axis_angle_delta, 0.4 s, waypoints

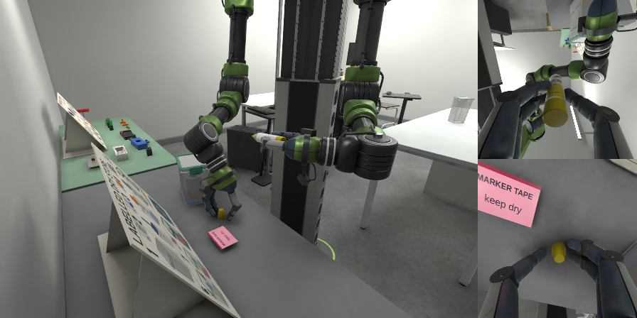R 488 -48 18, 3 -3 -100, 0 -100 3, 32, tips 0 -25 145, 12 24 146, -12 24 147. L 437 79 257, -42 -90 -10, 89 -43 13, 16, tips 0 16 144, 12 -17 146, -12 -16 146. Base. Camera 989 316 457, -79 -48 -39, -51 86 -1

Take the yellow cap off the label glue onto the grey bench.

right position: 0.0 0.0 0.0; thumb: 0.0 0.0 0.0; index: 0.0 0.1 0.0; middle: 0.0 0.0 0.0
left position: -2.3 -4.1 -2.3; rotation: -0.06 -1.00 0.02 29.0; gripper: 0.1; thumb: 0.0 -1.7 -0.7; index: 0.0 1.9 -0.9; middle: 0.0 1.5 -0.6
base: 0.0 0.0 0.0
